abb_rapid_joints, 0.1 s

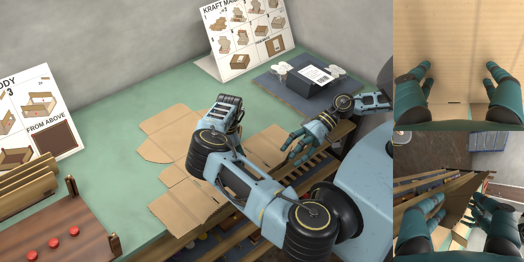R joints 23 73 -51 119 -57 41 99, 377 -126 863, 9 86 -51, 0 51 86, 49, tips 19 -33 131, 19 33 131, -19 33 131, -19 -34 131. L joints 88 6 -111 65 -83 70 58, 525 12 816, 0 0 -100, 100 1 0, 99, tips 18 58 131, 19 -58 131, -19 -58 131, -19 58 131. Torso joints 664. Base. Camera -136 660 1808, 57 -46 -69, -63 -78 0
T_ROB_R: MoveAbsJ [22.5,73.1,-50.7,118.5,-57.0,40.7,99.5], vmax, fine, tool0;
T_ROB_R: g_MoveTo 49.4;
T_ROB_R: Set_thumb [18.6,-32.8,131.2];
T_ROB_R: Set_index [18.6,32.9,131.0];
T_ROB_R: Set_middle [-18.6,32.9,130.9];
T_ROB_R: Set_ring [-18.6,-33.7,131.4];
T_ROB_L: MoveAbsJ [88.2,6.4,-110.5,64.7,-82.6,70.5,58.2], vmax, fine, tool0;
T_ROB_L: g_MoveTo 99.4;
T_ROB_L: Set_thumb [18.5,57.6,131.4];
T_ROB_L: Set_index [18.6,-58.0,131.2];
T_ROB_L: Set_middle [-18.6,-58.0,131.0];
T_ROB_L: Set_ring [-18.6,57.8,131.1];
Set_torso [664.3];
Set_base [0.0,0.0,0.0];

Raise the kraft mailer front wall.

T_ROB_R: MoveAbsJ [28.5,65.4,-52.4,112.6,-62.7,43.9,105.3], vmax, fine, tool0;
T_ROB_R: g_MoveTo 49.7;
T_ROB_R: Set_thumb [18.6,-32.6,131.2];
T_ROB_R: Set_index [18.6,33.7,131.2];
T_ROB_R: Set_middle [-18.6,33.2,130.2];
T_ROB_L: MoveAbsJ [87.7,6.3,-110.8,64.5,-82.8,70.0,58.0], vmax, fine, tool0;
T_ROB_L: g_MoveTo 98.4;
T_ROB_L: Set_thumb [18.4,56.3,131.8];
T_ROB_L: Set_index [18.6,-58.3,131.5];
T_ROB_L: Set_middle [-18.6,-57.9,130.8];
T_ROB_L: Set_ring [-18.6,56.9,131.0];
Set_base [0.0,-0.2,0.0];
